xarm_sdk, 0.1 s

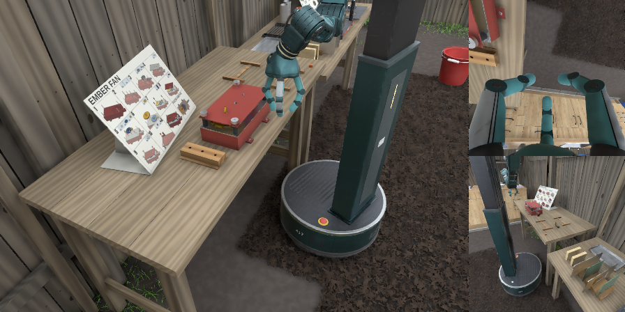R -62 507 1026, -15 18 -97, -99 -5 15, 45, tips 0 -31 152, 27 15 153, -27 16 152. Base. Camera -592 1151 1543, 59 -50 -64, -68 -73 -6
arm.set_servo_cartesian([-61.6, 507.2, 1025.9, 171.4, 10.4, -88.6])
arm.set_gripper_position(261)
arm.move_thumb(0.0, -31.2, 152.1)
arm.move_index(26.5, 15.3, 152.6)
arm.move_middle(-27.0, 15.6, 152.2)
base.move(0.0, 0.0, 0.0)

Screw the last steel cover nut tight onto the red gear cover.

arm.set_servo_cartesian([-8.8, 501.6, 1010.6, 173.1, 8.0, -93.3])
arm.move_thumb(0.0, -31.3, 152.1)
arm.move_index(26.8, 15.6, 152.7)
arm.move_middle(-26.1, 15.4, 152.3)
base.move(0.1, 0.0, 0.0)
